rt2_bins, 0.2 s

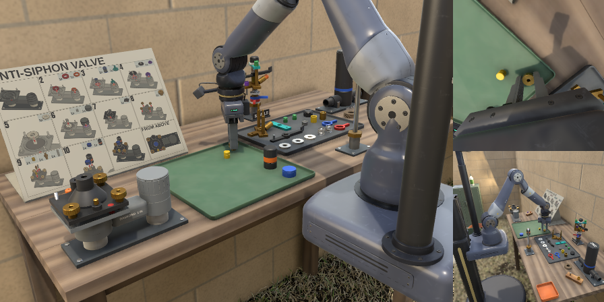R 516 49 26, 1 -1 -100, 85 -53 1, 23. Base. Camera -346 723 443, 74 -56 -37, -62 -79 -4

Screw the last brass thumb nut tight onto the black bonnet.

0 126 137 147 128 128 140 224 128 128 128
